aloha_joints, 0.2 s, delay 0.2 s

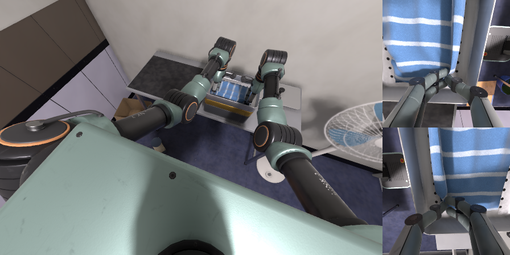R joints 53 -15 49 -9 -102 10, 649 -98 964, 0 0 -100, 100 0 0, 0, tips 0 -7 146, 12 6 146, -12 7 146. L joints 54 -15 47 -9 -102 11, 650 93 965, 0 0 -100, -100 0 0, 0, tips 0 6 145, 12 -4 147, -12 -4 147. Torso joints 777. Base. Camera 114 24 1518, 42 17 -89, 37 -93 0
[0.935, -0.264, 0.827, -0.162, -1.774, 0.185, 0.00, 0.000, 0.006, 0.145, 0.012, -0.004, 0.147, -0.012, -0.004, 0.147, 0.920, -0.258, 0.853, -0.161, -1.781, 0.169, 0.00, 0.000, -0.007, 0.146, 0.012, 0.006, 0.146, -0.012, 0.007, 0.146, 0.777, 0.000, 0.000, 0.000]

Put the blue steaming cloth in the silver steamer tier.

[0.935, -0.264, 0.827, -0.162, -1.774, 0.186, 0.23, 0.000, 0.023, 0.146, 0.012, -0.021, 0.146, -0.012, -0.022, 0.146, 0.921, -0.258, 0.852, -0.161, -1.781, 0.169, 0.22, 0.000, -0.023, 0.146, 0.012, 0.021, 0.147, -0.012, 0.021, 0.147, 0.777, 0.000, 0.000, 0.000]
